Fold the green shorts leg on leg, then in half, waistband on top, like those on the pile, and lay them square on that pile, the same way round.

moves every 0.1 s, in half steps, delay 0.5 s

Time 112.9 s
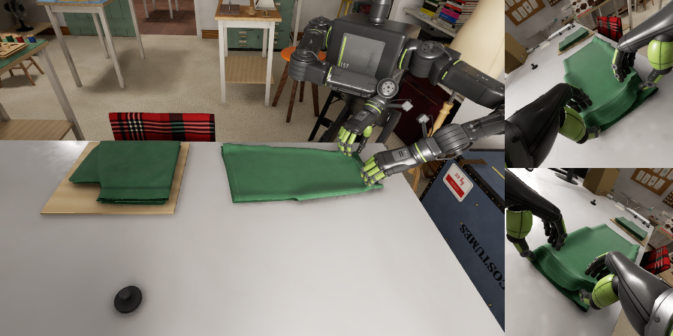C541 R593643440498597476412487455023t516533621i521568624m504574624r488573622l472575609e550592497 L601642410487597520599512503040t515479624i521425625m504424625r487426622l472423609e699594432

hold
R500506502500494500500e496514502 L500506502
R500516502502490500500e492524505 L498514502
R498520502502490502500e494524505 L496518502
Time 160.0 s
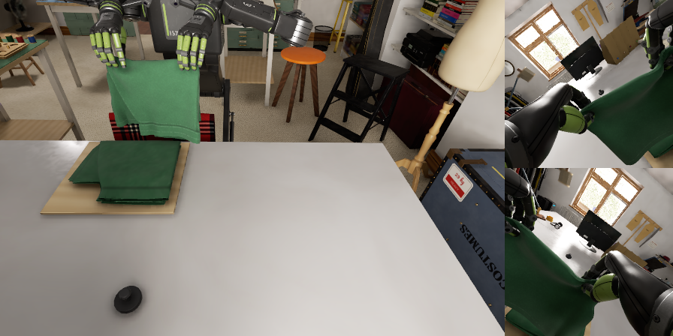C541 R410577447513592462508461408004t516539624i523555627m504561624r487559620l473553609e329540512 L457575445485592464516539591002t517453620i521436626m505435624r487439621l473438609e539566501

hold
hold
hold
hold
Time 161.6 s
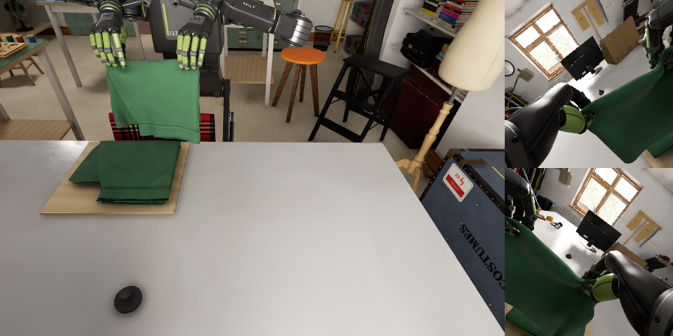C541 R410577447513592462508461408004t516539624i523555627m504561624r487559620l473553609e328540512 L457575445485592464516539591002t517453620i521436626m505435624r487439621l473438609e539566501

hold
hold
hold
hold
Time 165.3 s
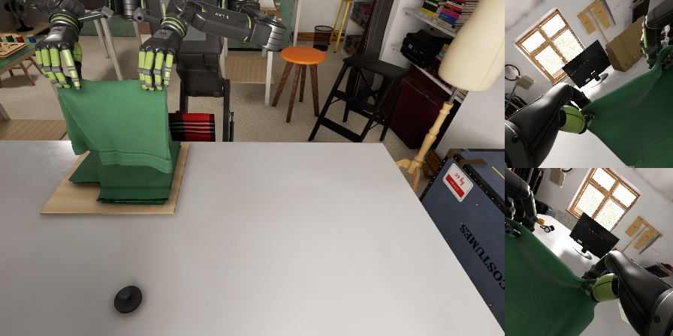C541 R395577408514589457512455412004t516539624i523555627m504561624r487559620l473553609e332545507 L442575409487589457512545589002t517453620i521436626m505435624r487439621l473438609e514566489

R496496462 L494496464496498500500
R496496462496500500500 L496498462496498500500
R498498460496500500500 L498498462496498500500e467492496
R498500460496498500500 L498498464496500500500
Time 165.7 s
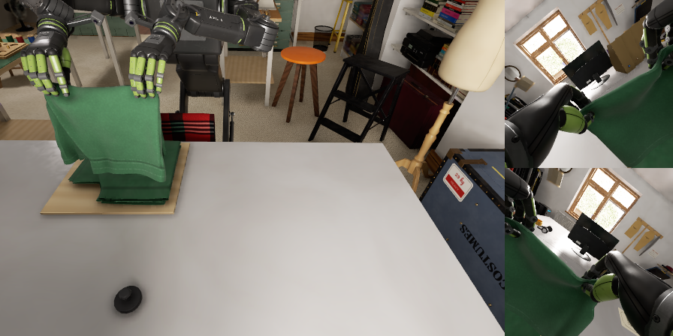C541 R392577399515588455513453413004t516539624i523555627m504561624r487559620l473553609e336546503 L439575400487588455511547588002t517453620i521436626m505435624r487439621l473438609e507565487

R500498460494498501500 L498498464494500501500
R500502462 L500502464494498501500
R502502466496498500500 L502502466
R503508470 L503506470
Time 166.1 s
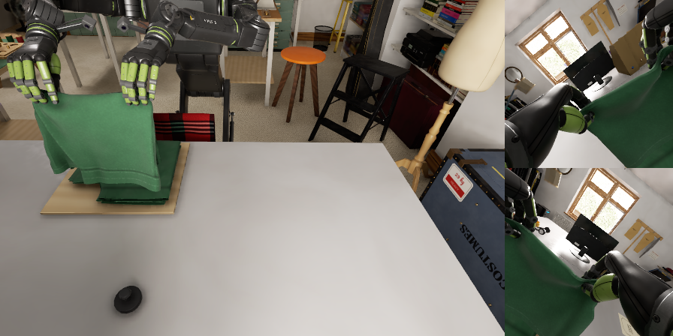C541 R391577390515587453514451414004t516539624i523555627m504561624r487559620l473553609e342547499 L438575391487587453510548587002t517453620i521436626m505435624r487439621l473438609e500564486

R502512478 L504510477
R502512486 L502510486
R504508496 L504508496
R504504502 L502504502
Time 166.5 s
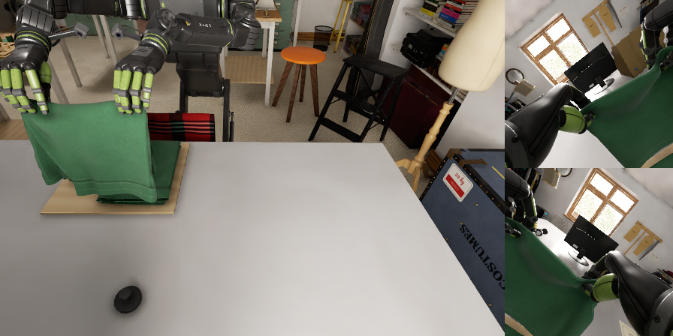C541 R390578380516586452515449415004t516539624i523555627m504561624r487559620l473553609e350550494 L437576382487586450510551586002t517453620i521436626m505435624r487439621l473438609e493563485

L504500504
hold
hold
hold
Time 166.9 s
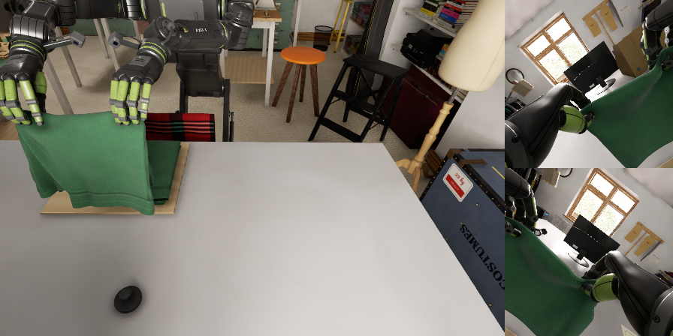C541 R390581375516586451515449415004t516539624i523555627m504561624r487559620l473553609e355553492 L438579377487586450509551586002t517453620i521436626m505435624r487439621l473438609e488563485

hold
R505496508 L505498508
hold
R505496508 L505496506
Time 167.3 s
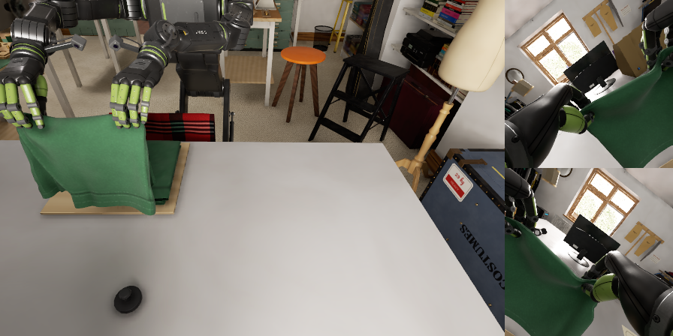C541 R391582375516586451515449415004t516539624i523555627m504561624r487559620l473553609e355554491 L438580377487586450509551585002t517453620i521436626m505435624r487439621l473438609e488564485

hold
R503496506
hold
hold
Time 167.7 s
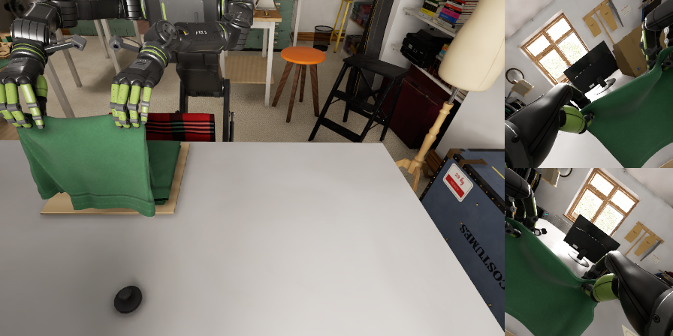C541 R391582375516586451515449415004t516539624i523555627m504561624r487559620l473553609e355553492 L438580377488586450509551585002t517453620i521436626m505435624r487439621l473438609e489564485

R503498506 L503500506
R503502508 L503502508
R501508510 L503506510
R499510512 L501510512
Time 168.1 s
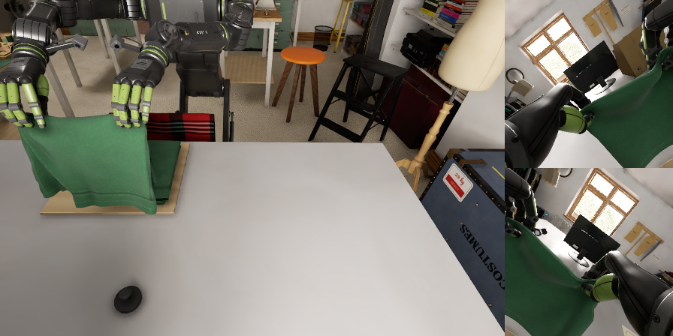C541 R391581375516586451515449415004t516539624i523555627m504561624r487559620l473553609e355553492 L438580377487586450509551585002t517453620i521436626m505435624r487439621l473438609e488564485

R500514514 L502516514
R500516518 L502518516
R500522522 L500520520
R501524524 L501524524
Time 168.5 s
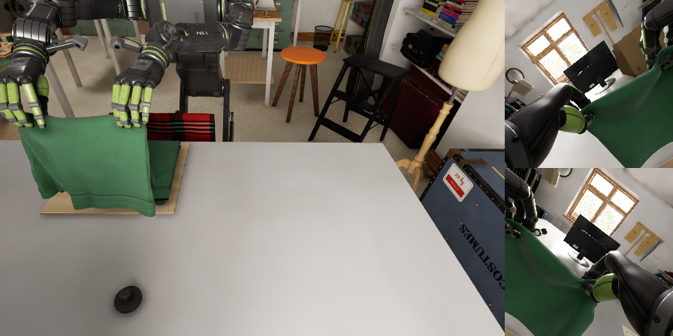C541 R391582376516586451515449415004t516539624i523555627m504561624r487559620l473553609e354553492 L438580377487586450509551585002t517453620i521436626m505435624r487439621l473438609e490565485

R499524526 L501524524e520514502
R501524528 L501526526
R501522528e481508510 L501522528
R501518528 L501520530
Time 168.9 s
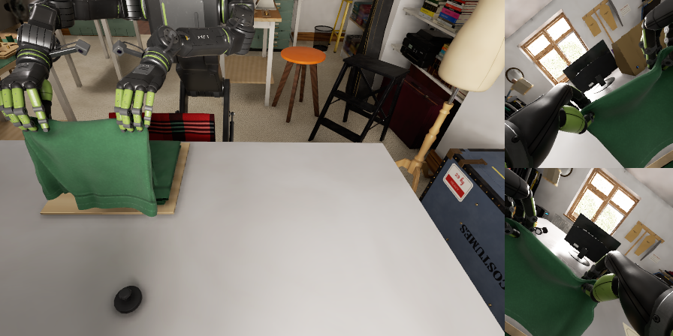C541 R391586378516586451515449415004t516539624i523555627m504561624r487559620l473553609e350554493 L438585380488586450509551585002t517453620i521436626m505435624r487439621l473438609e493569485

R501520530 L501520530
R502522532 L501522530
R501522530 L501520528
R501522528 L501522528
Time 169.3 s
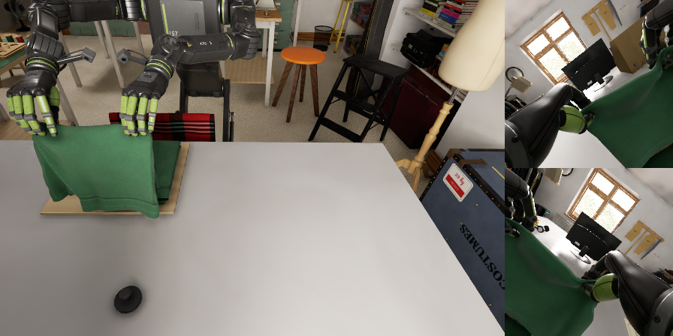C541 R390592383516586451515449415004t516539624i523555627m504561624r487559620l473553609e345556496 L437591384488586450509551585002t517453620i521436626m505435624r487439621l473438609e498572486

R501522528 L501522528
R501522528 L499522528
R499522530 L501520530
R501520530 L501520530
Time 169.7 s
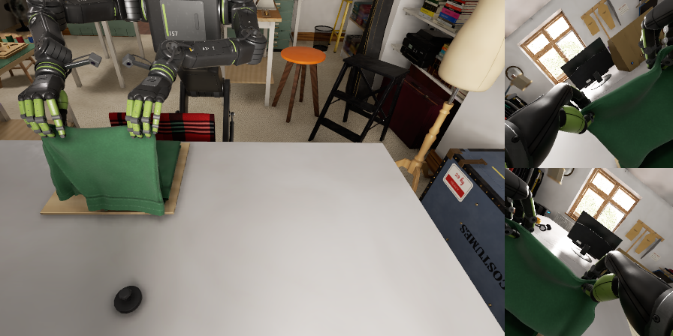C541 R390597389516586451515449416004t516539624i523555627m504561624r487559620l473553609e339560499 L437595390488586450509551585002t517453620i521436626m505435624r487439621l473438609e503577487

R501522528 L501522530
R501520528 L501522528
R499522528 L501522528e511510505
R501520528 L499520528
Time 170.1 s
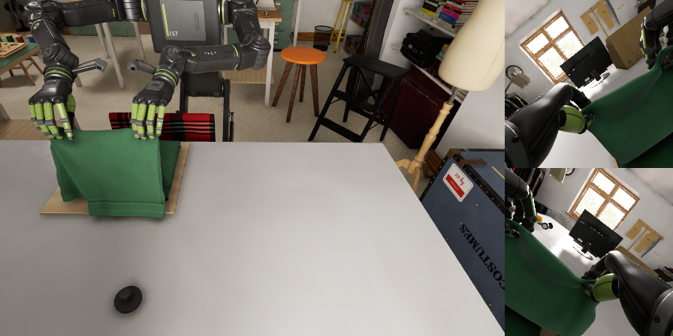C541 R390602394516586451515449416004t516539624i523555627m504561624r487559620l473553609e335564501 L437601396488586450509551585002t517453620i521436626m505435624r487439621l473438609e506581488

R501522528 L501520528
R501522528 L501522528
R501520528 L501520528
R501520528 L501520528
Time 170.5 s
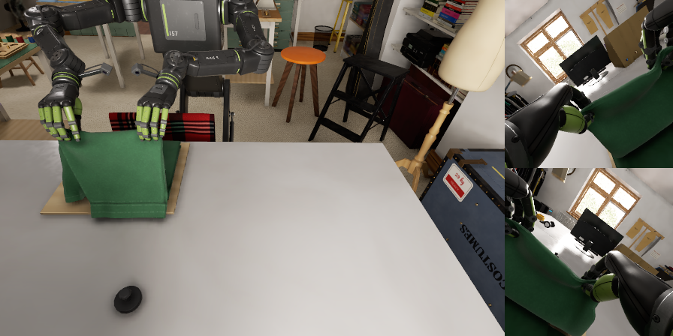C541 R390607399516586451515449415004t516539624i523555627m504561624r487559620l473553609e332567504 L437605401488586450509551585002t517453620i521436626m505435624r487439621l473438609e508584490

R499522528 L501522528
R501522526 L501522528
R501522526 L501522528
R501520528e492544519 L501520528
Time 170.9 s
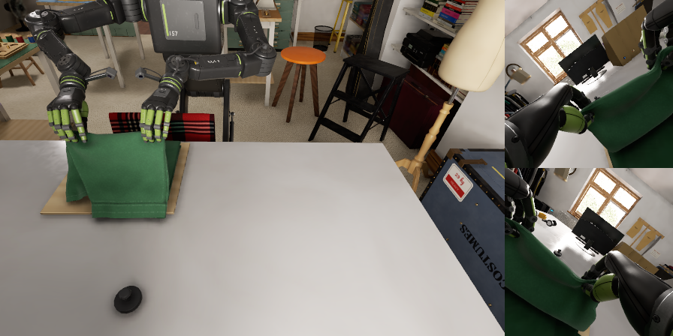C541 R389613406516586451515449415004t516539624i523555627m504561624r487559620l473553609e328572507 L436611407488586450509552585002t517453620i521436626m505435624r487439621l473438609e511588491

R503520528e497570525 L501520528
R501522528e501584530 L501520528
R499522528e506584534 L501520528
R501522530e512584537 L501520530
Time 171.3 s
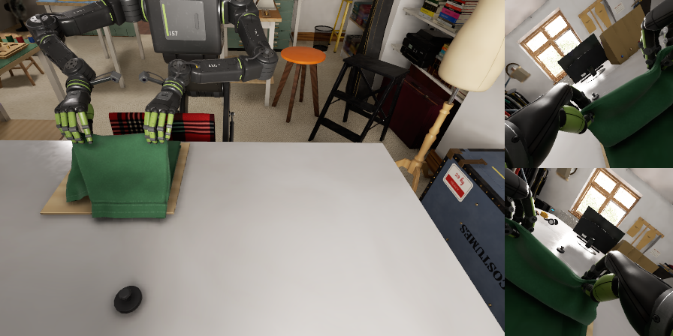C541 R389618411516586451515449415004t516539624i523555627m504561624r487559620l473553609e325576511 L436616413488586450509551585002t517453620i521436626m505435624r487439621l473438609e513592493

R501518528e518580536 L501520530
R499518528500502500500e522576538 L501520528
R501516524e524566534 L501516526
R500514522e524556532 L501514524
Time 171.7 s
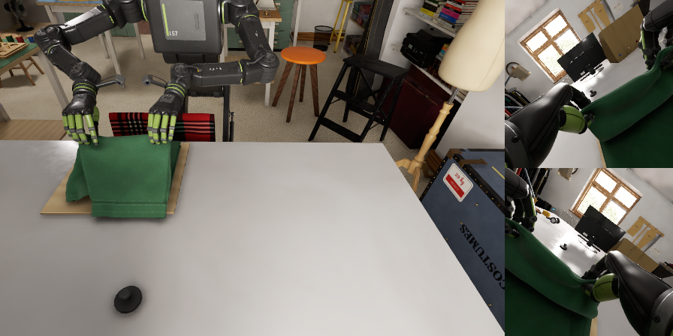C541 R389623417516586451515449415004t516539624i523555627m504561624r487559620l473553609e325593517 L436621419488586450509552585002t517453620i521436626m505435624r487439621l473438609e515596495

R500512518e521544526 L500512520
R500508516e516534520 L502508516
R501504510e511522513 L501504510
R503500508e507512507 L501500506
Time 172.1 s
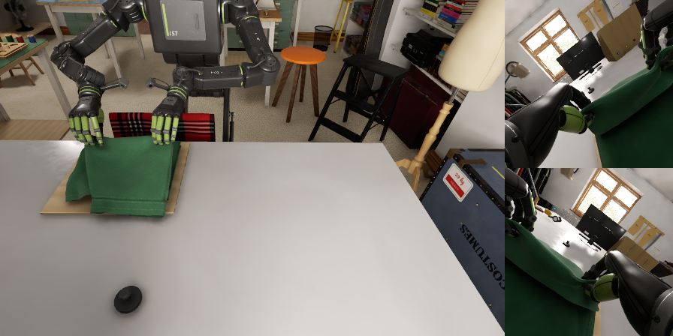C541 R389628423515586451515449415004t516539624i523555627m504561624r487559620l473553609e329609526 L436626424488586449509552585002t517453620i521436626m505435624r487439621l473438609e516599497

R500498504 L500498504
L502498504
hold
hold
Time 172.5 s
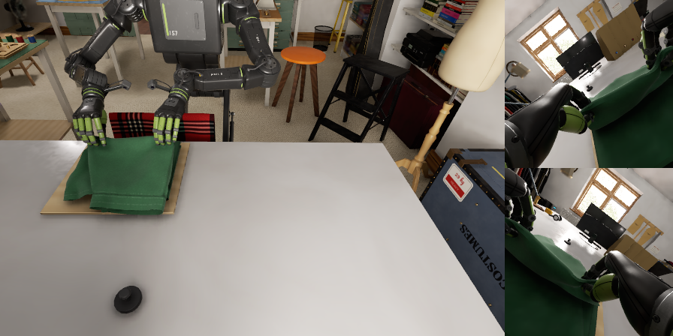C541 R388630426515586451515449415004t516539624i523555627m504561623r487559620l473553609e332616530 L436629428488586450509551585002t517453620i521436626m505435624r487439621l473438609e516601498

hold
hold
R502496500
R502496498 L500496500
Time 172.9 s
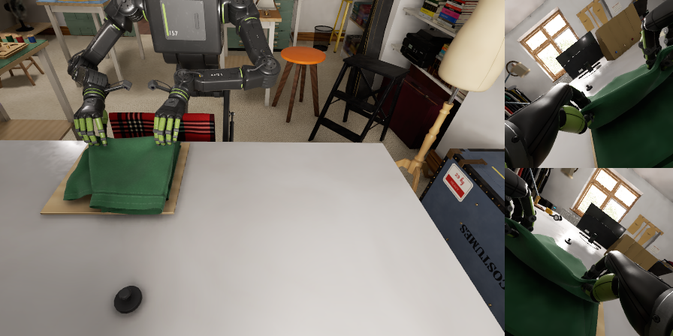C541 R388631427515586451515449415004t516539624i523555627m504561624r487559620l473553609e332617531 L436629428488586450509551585002t517453620i521436626m505435624r487439621l473438609e516601498

R502498500
hold
L502498502
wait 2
R501498506 L503500508500500502500
R501502512e508516513 L502502514
